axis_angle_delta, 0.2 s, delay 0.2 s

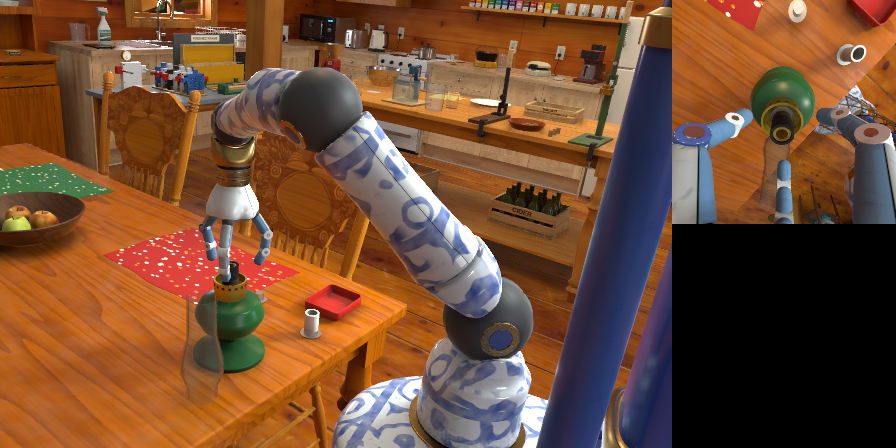R 528 -95 194, -1 1 -100, -99 11 1, 82, tips 0 -48 147, 43 25 147, -43 25 147. Base. Camera -32 684 654, 39 -84 -37, -89 -45 8

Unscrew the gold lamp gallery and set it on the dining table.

position: 0.1 0.2 -4.4; rotation: -0.26 -0.64 0.72 0.1; gripper: 6.1; thumb: 0.0 1.1 -0.1; index: -1.1 -0.6 -0.1; middle: 1.1 -0.6 -0.1
base: 0.0 0.0 0.0
